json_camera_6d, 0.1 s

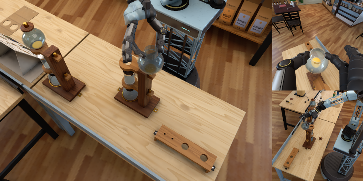R 52 -149 797, 31 94 13, -92 33 -21, 43, tips 0 -35 176, 30 95 176, 0 32 178, -30 95 176. Camera 1116, -2 -52 -86
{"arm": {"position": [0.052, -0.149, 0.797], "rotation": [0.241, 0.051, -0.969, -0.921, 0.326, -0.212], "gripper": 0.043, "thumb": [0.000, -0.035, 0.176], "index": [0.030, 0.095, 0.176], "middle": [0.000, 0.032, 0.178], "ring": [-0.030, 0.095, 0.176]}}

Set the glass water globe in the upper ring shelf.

{"arm": {"position": [0.015, -0.189, 0.809], "rotation": [0.242, 0.054, -0.969, -0.920, 0.329, -0.212], "gripper": 0.029, "thumb": [0.000, -0.017, 0.171], "index": [0.030, 0.095, 0.176], "middle": [0.000, 0.005, 0.169], "ring": [-0.030, 0.094, 0.176]}}
